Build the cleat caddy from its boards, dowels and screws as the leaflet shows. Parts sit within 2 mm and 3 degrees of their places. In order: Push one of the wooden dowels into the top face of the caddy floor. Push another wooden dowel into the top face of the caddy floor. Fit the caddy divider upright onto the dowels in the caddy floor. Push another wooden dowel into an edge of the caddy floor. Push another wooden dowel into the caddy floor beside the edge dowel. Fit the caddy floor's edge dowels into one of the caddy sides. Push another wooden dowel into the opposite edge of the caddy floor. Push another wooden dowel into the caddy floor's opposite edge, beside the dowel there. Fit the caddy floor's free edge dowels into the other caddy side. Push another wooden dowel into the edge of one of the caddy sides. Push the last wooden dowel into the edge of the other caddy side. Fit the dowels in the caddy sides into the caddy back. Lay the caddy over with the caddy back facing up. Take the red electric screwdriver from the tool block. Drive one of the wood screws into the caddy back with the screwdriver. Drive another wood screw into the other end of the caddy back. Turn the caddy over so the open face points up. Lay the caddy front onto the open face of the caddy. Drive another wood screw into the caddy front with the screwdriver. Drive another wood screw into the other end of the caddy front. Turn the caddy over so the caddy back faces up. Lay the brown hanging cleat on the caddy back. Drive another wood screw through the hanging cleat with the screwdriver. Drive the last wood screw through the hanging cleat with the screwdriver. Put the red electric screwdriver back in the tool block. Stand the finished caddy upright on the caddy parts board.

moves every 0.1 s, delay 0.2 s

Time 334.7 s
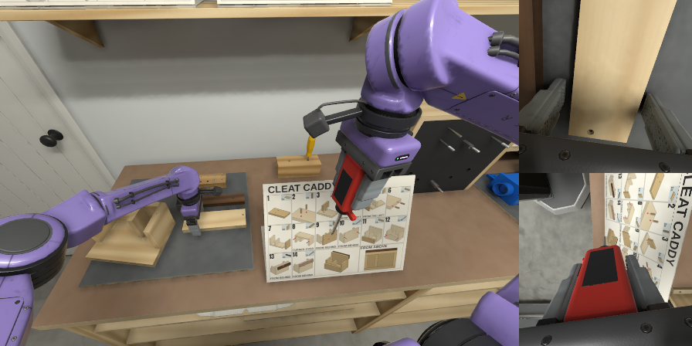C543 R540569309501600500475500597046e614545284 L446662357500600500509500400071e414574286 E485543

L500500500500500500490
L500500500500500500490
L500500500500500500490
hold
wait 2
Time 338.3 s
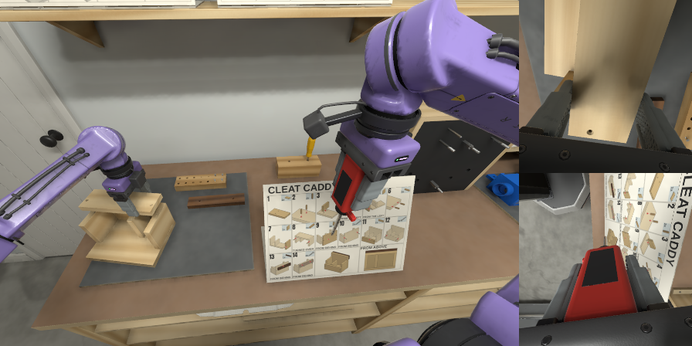C543 R540569309501600500475500597046e614545284 L411627349500600500512500599069e388581269 E485543

L501500499500500500500
hold
hold
hold
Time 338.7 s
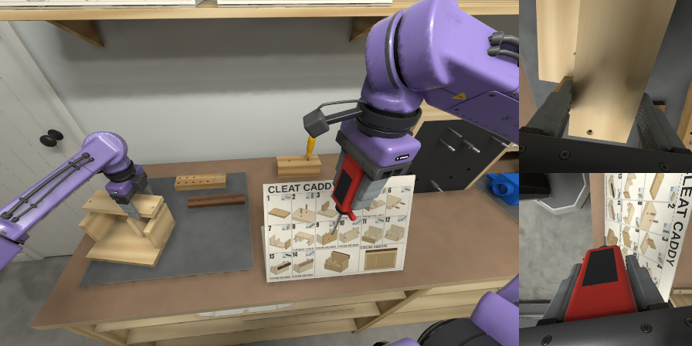C543 R540569309501600500475500597046e614545284 L411629350500600500512500599069e388581269 E485543

L500502500500499501500
L501505500
L501507500
L501507500
L500506499
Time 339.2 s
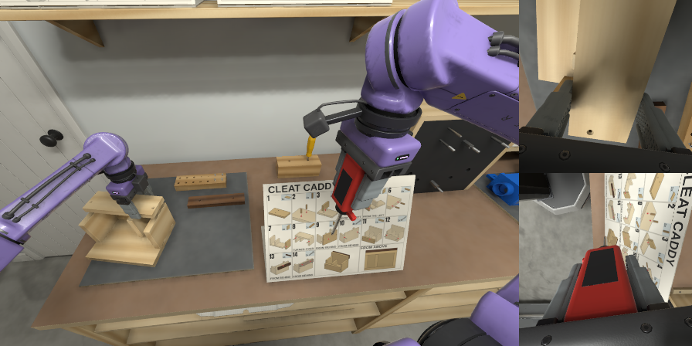C543 R540569309501600500475500597046e614545284 L411630350500600500511500599069e388582270 E485543

L500504499
hold
hold
hold
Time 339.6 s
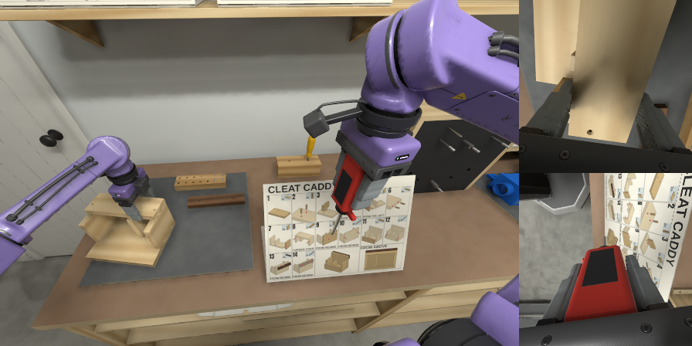C543 R540569309501600500475500597046e614545284 L411632350500600500511500599069e388582270 E485543

L500500500500500500519
hold
hold
hold
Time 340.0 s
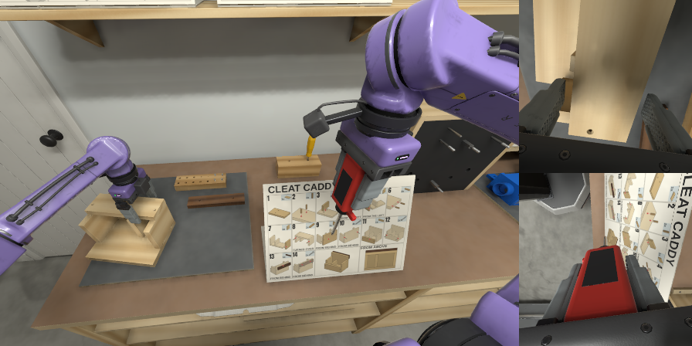C543 R540569309501600500475500597046e613545285 L411632350500600500511500599088e388582270 E485543

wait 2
L500499499
L500495499
L500489499
L500480500
L500475500
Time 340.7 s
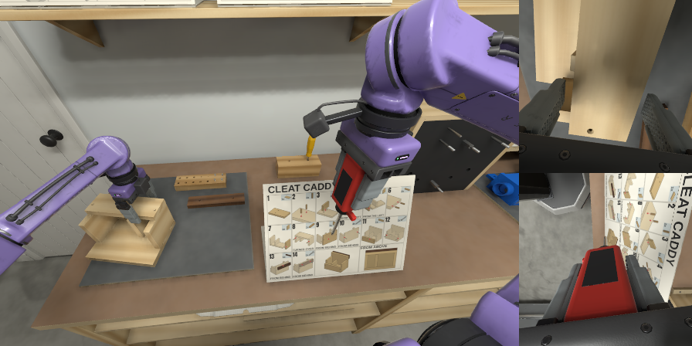C543 R540569309501600500475500597046e614545284 L411631350500600500511500599088e388582270 E485543

L500478500e502492503
hold
hold
hold
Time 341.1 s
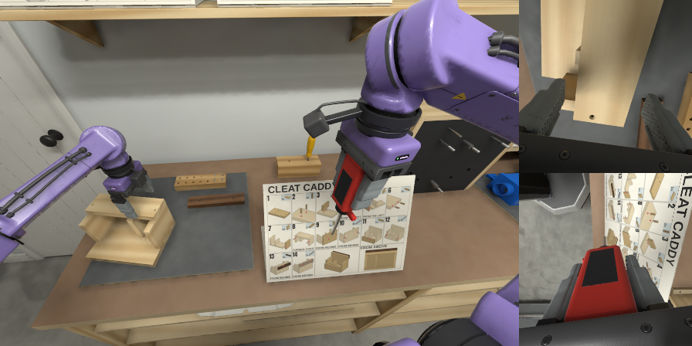C543 R540569309501600500475500597046e613545285 L411624350500600500511500599088e388579270 E485543

hold
L499486497
L499471492
L498454477
L498447460e478475473
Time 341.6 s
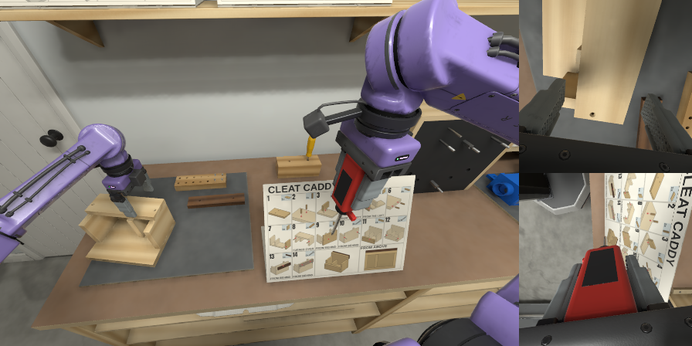C543 R540569309501600500475500597046e614545284 L411621349500600500511500599088e388577269 E485543

L497447443e471476461
L496450432
L495455425
L495460423
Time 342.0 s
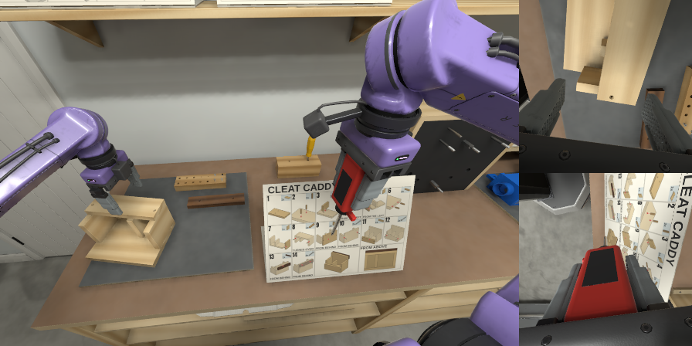C543 R540569309501600500475500597046e613545284 L410606338500600501511499599088e379570259 E485543

L496466426
L497471433e484489450
L498477445e489494460
L498482458
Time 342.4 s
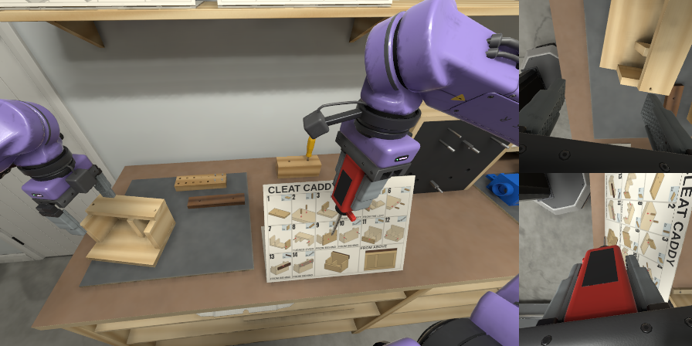C543 R540569309501600500475500597046e614545285 L409594315500600502511498599088e371564241 E485543

R500499500 L499488474
hold
hold
L500500498
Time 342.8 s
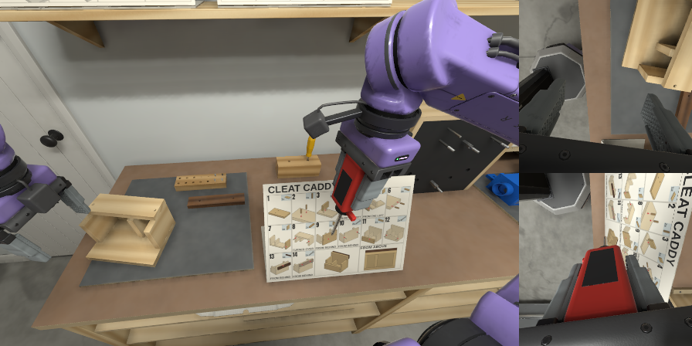C543 R540569309501600500475500597046e614545285 L408588302500600501511499599088e370563233 E485543

hold
hold
B500500502
B500500508
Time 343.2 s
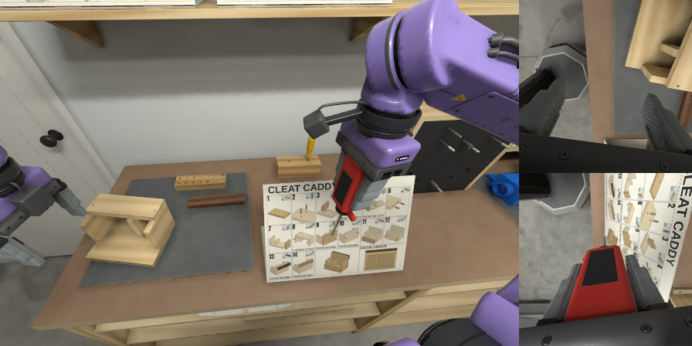C543 R540569309501600500475500597046e614545284 L408588301500600500511500599088e369563233 E485543

B500500517
B500500527
L498500499 B500500536
B500500544
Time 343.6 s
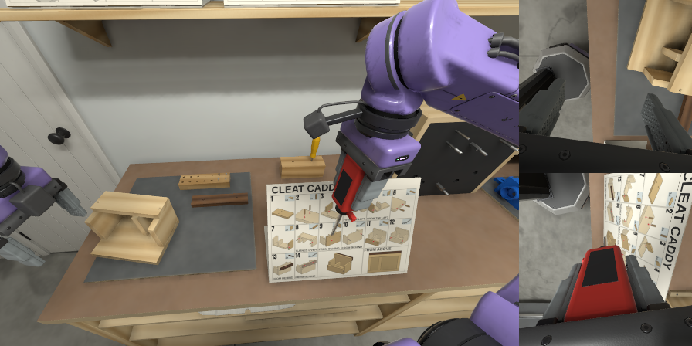C543 R540569309500600500475500597046e613545284 L408588301500600500511500599088e369563233 E485543

R498499500 B500500552
B500500559
B500500565
L499500499 B500500571
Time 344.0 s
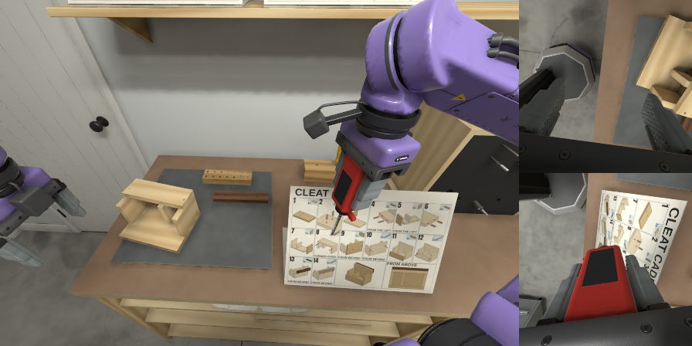C543 R540569309501600500475500597046e613545285 L408588301500600500511500599088e369563232 E485543

L499500499500499500500 B500500576
R499498499 B500500580
B500500583
B500500585
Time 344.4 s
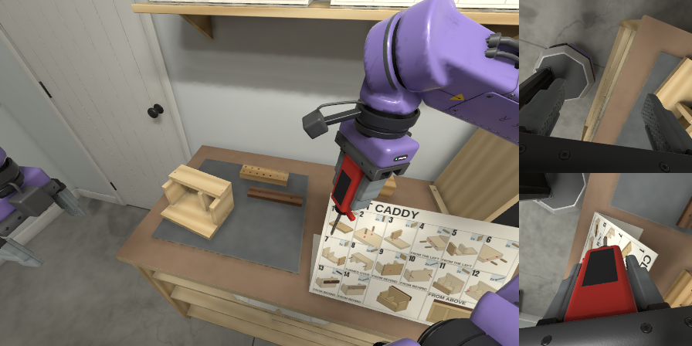C543 R540569309501600500475500597046e615545281 L408588301500600500511500599088e370563236 E485543

L500499499 B500500586
B500500586
B500500585
L500500499 B500500583
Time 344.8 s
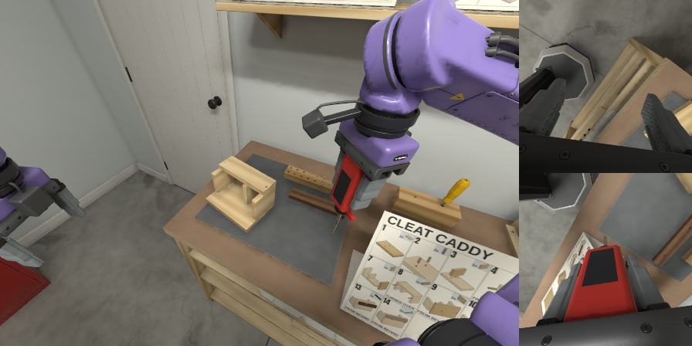C543 R540569309501600500475500597046e613545285 L408588301500600500511500599088e369563232 E485543

B500500580
B500500576
B500500571
B500500565
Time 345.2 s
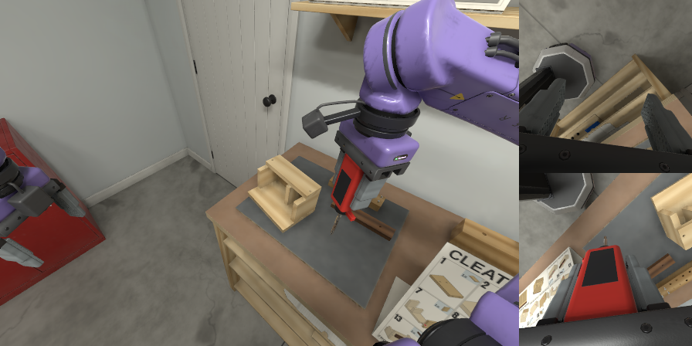C543 R540569309501600500475500597046e615545282 L408588301500600500511500599088e370563236 E485543

B500500559
B500500552
B500500544
R501499499 L501500500 B500500535
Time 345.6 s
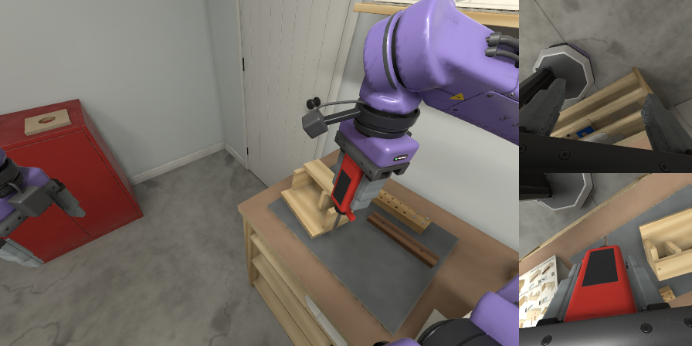C543 R540569309501600500475500597046e613545285 L408588301500600500511500599088e370563232 E485543

B500500526
B500500517
R502499500 L502499501500501500500 B500500508
hold
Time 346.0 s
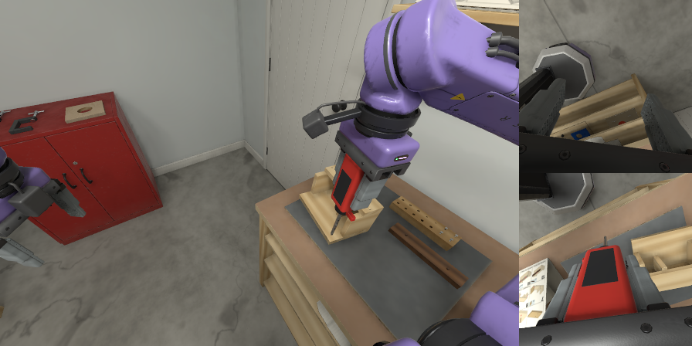C543 R540569309501600500475500597046e614545285 L408588301500600500511500599088e370563232 E485543

hold
hold
hold
R499499499
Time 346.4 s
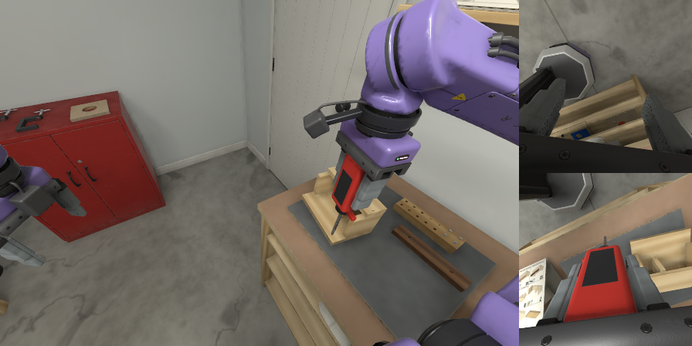C543 R540569309501600500475500597046e613545284 L408588301500600500511500599088e369563233 E485543

hold
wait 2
R500487500e497497502
R500475500e494491501
R500464500
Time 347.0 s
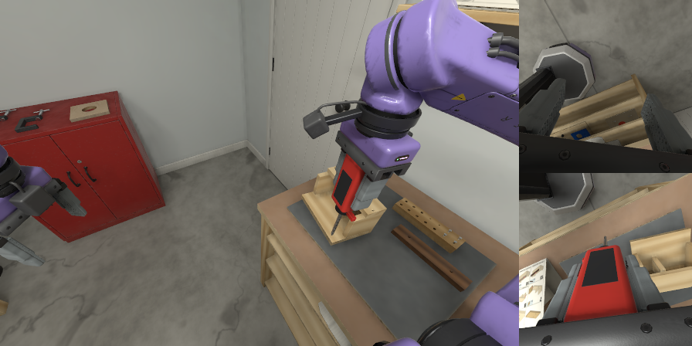C543 R540569309501600500475500597046e613545285 L408588301500600500511500599088e369563233 E485543

R500463499
R500472499
R500484499
hold
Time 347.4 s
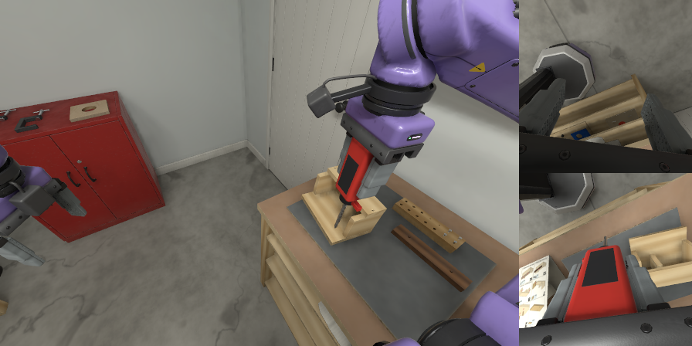C543 R540559309501600500475500597046e611540284 L408588301500600500511500599088e370563233 E485543

hold
hold
hold
R500498500
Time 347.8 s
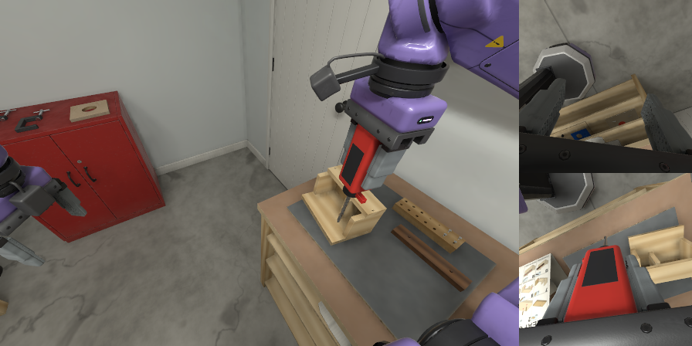C543 R540557309501600500475500597046e610539283 L408588301500600500511500599088e369563233 E485543

R501498506500503500500
R505499517500509500500e499504506
R512500531500517500500e499508510
R520503545500525500500e501514513
R531507557500533500500e503519514
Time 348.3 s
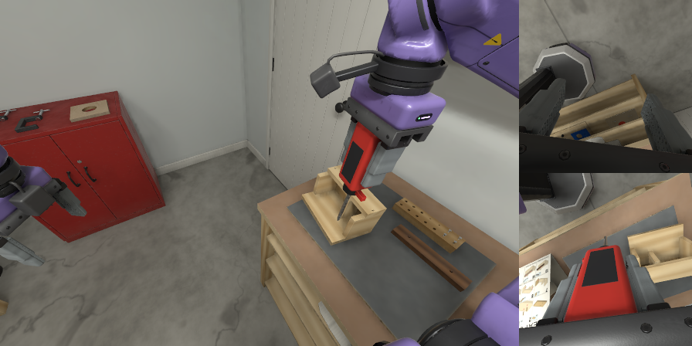C543 R541557314501600500482500598046e610540285 L408588301500600500511500599088e370563233 E485543

R545515566501541500500e507526513
R567527576501554500500e514536509
R597544582501569500500e523548501
R623559576500579500500e529557491
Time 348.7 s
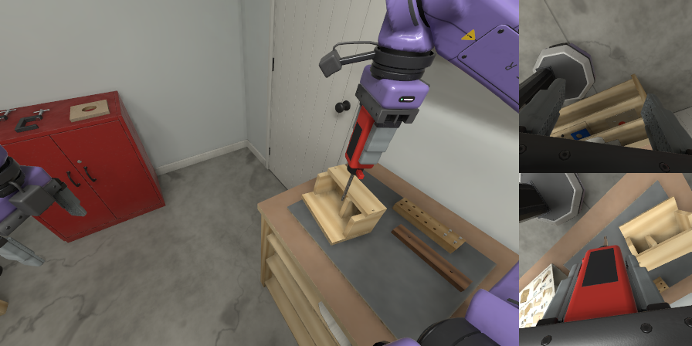C543 R551559330500600500516500599046e612547289 L408588301500600500511500599088e370563233 E485543

R632565556500577500500e530558483
R619558532500565499500e526551479
R594544512501549498500e520539479
R568529501501535498500e515528482
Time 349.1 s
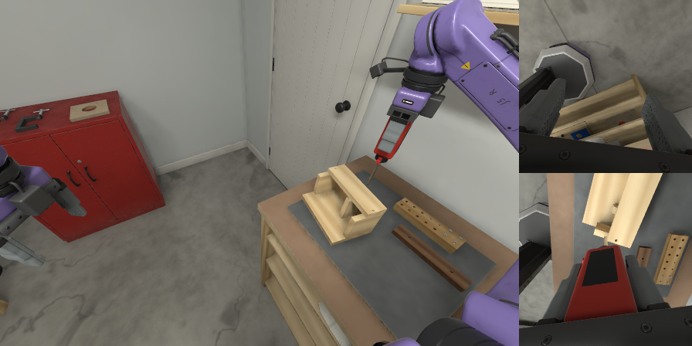C543 R587577352498600499582502557046e620564285 L408587301500600500511500599088e369563232 E485543

R549519497501526498500e510518485
R544516495500523499500e509513486
R553519492500526500500
R568524486500532500500
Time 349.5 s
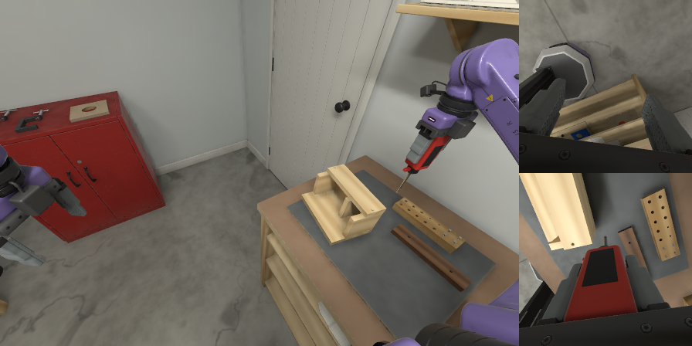C543 R611588354500600500599500517046e624572281 L408588301500600500511500599088e370563233 E485543

R580525478500538500500e512508468
R585523471500540499500e512502464 Le501498500
R579517467501537499500e509496465
R568511467501532499500
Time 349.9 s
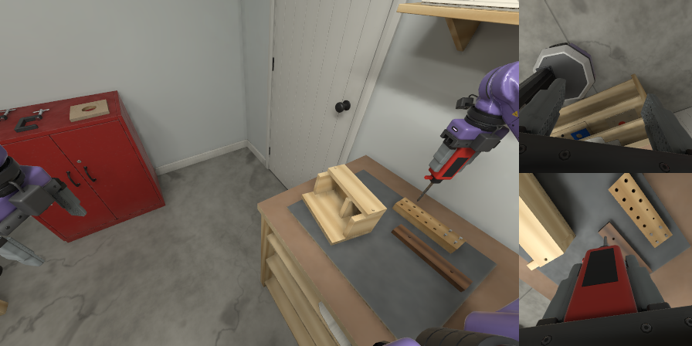C543 R633596348499600500598501480046e627575272 L408588301500600500511500599088e369563233 E485543

R552504472501524499500
R532500482500515499500
hold
hold
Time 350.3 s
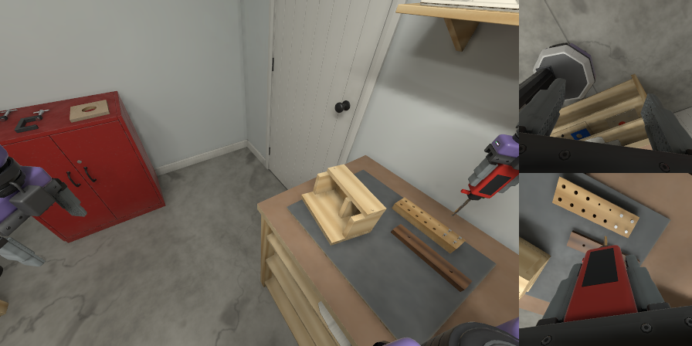C543 R651599340499600501588501453046e629574264 L408588301500600500511500599088e369562233 E485543

hold
hold
hold
hold
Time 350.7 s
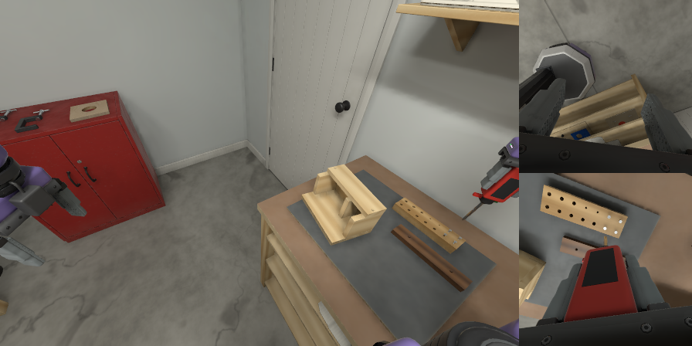C543 R653599338500600500586500449046e630573263 L408588301500600500511500599088e369562232 E485543

hold
R499509499
R499519499
R500527499
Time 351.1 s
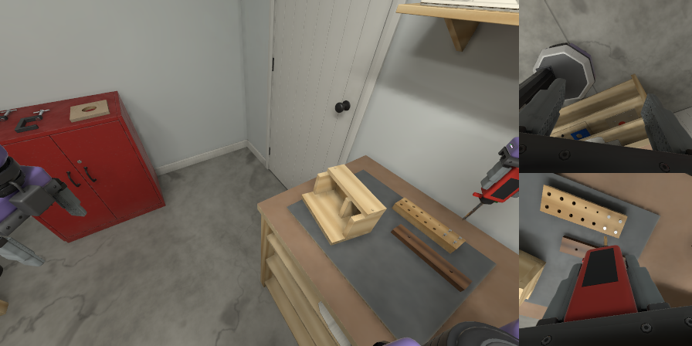C543 R653600338500600500586500450046e630574263 L408588301500600500511500599088e369562233 E485543

R500530499
R500530499
R500529500
R499520500
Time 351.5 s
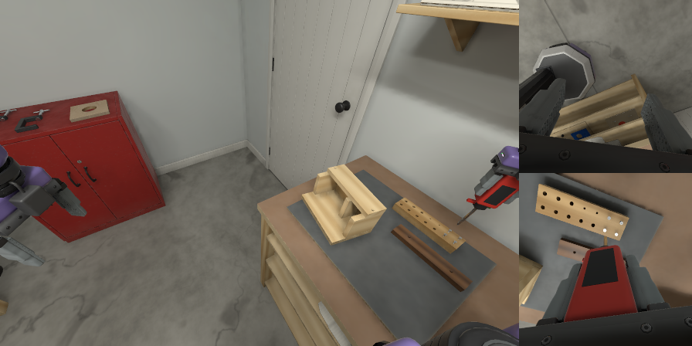C543 R653609338500600500586500450046e630574260 L408588301500600500511500599088e369562233 E485543

hold
R499503499
hold
hold
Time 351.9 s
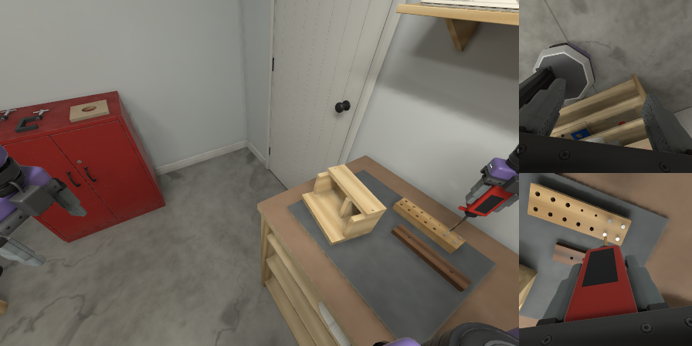C543 R653614338500600500586500450046e630575259 L408588301500600500511500599088e369562233 E485543

hold
R499503499
R498506499
R498508499
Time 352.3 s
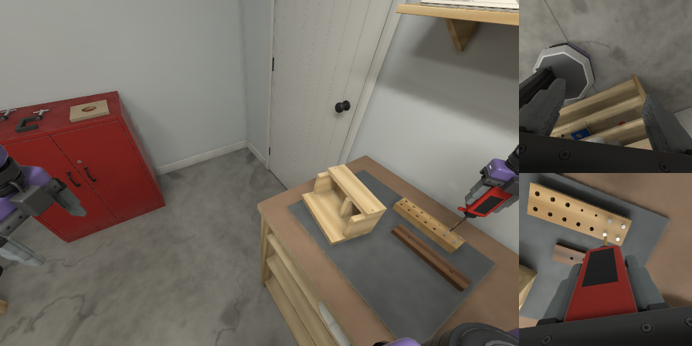C543 R653615338500600500586500450046e630575259 L408588301500600500511500599088e369562233 E485543

R499508499
R500507500
R500507500
R499506500
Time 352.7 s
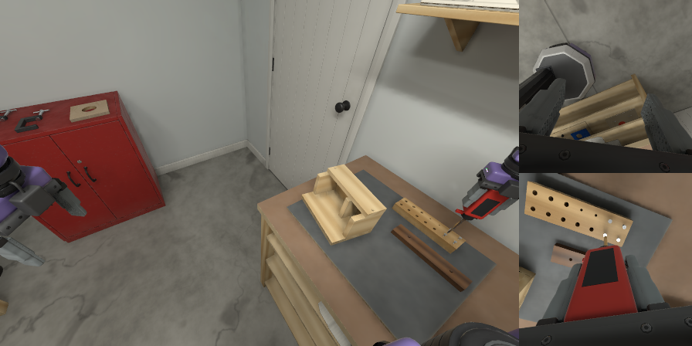C543 R653618338500600500586500450046e630575258 L408588301500600500511500599088e369562233 E485543

R499505499
hold
hold
hold
